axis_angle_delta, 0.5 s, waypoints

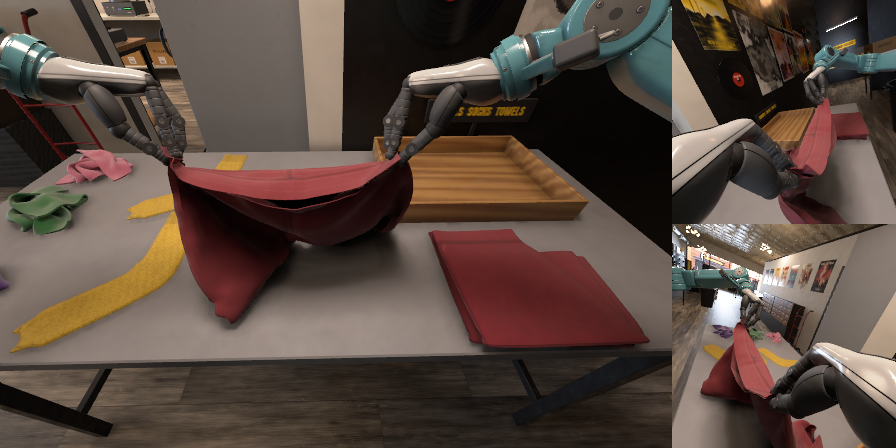R 520 -84 1106, -19 44 -88, 66 72 22, 0, tips 14 37 125, 22 50 125, 6 52 126. L 519 224 1108, -20 -45 -87, -65 72 -22, 0, tips 14 -35 124, 21 -48 125, 4 -49 126. Base. Head 0 43. Camera 188 0 1279, 73 0 -68, 0 -100 0

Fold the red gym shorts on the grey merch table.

right position: 1.9 -0.1 7.4; rotation: 0.78 0.37 -0.51 17.4; thumb: 0.6 3.7 -1.8; index: -0.4 -2.3 -1.2; middle: -0.1 -1.1 -0.6
left position: 1.9 0.1 7.4; rotation: -0.76 0.39 0.53 16.9; thumb: 0.5 -3.4 -1.6; index: -0.3 2.2 -1.1; middle: 0.2 1.3 -0.7
base: 0.0 0.0 0.0
